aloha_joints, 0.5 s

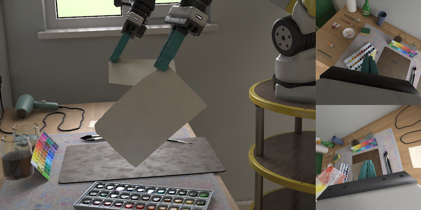R joints -26 60 45 69 140 -38 26, 553 473 282, 14 60 -79, 72 -61 -34, 2. L joints -23 -41 -77 115 114 -43 34, 181 699 324, 25 48 -84, 89 -46 0, 2. Camera -525 1574 515, 62 -75 -25, -78 -63 -3
[-0.408, -0.708, -1.352, 2.015, 1.985, -0.755, 0.588, 0.01, -0.450, 1.044, 0.792, 1.197, 2.444, -0.666, 0.452, 0.01]

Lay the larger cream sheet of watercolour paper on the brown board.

[-0.407, -0.708, -1.351, 2.016, 1.986, -0.755, 0.587, 0.01, -0.690, 1.081, 0.692, 1.134, 2.400, -0.633, 0.646, 0.01]
